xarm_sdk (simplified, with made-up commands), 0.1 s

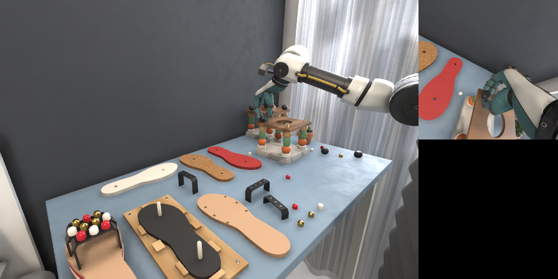R 525 -350 148, 0 1 -100, 88 -47 0, 17, tips 15 32 124, 24 64 125, 5 64 124, -10 40 58, -21 40 53. Base. Camera 234 409 346, 55 -77 -33, -82 -57 -4
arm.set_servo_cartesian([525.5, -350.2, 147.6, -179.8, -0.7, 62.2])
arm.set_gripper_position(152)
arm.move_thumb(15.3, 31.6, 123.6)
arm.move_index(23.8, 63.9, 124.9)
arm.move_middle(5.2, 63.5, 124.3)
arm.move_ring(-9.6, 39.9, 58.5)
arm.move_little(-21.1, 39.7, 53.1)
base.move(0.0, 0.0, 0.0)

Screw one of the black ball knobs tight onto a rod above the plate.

arm.set_servo_cartesian([525.3, -350.9, 146.9, -179.7, 0.0, 32.2])
arm.set_gripper_position(19)
arm.move_thumb(17.0, 49.6, 117.6)
arm.move_index(22.0, 53.2, 121.2)
arm.move_middle(6.3, 55.8, 121.4)
arm.move_ring(-9.6, 40.9, 56.8)
arm.move_little(-21.1, 40.8, 51.5)
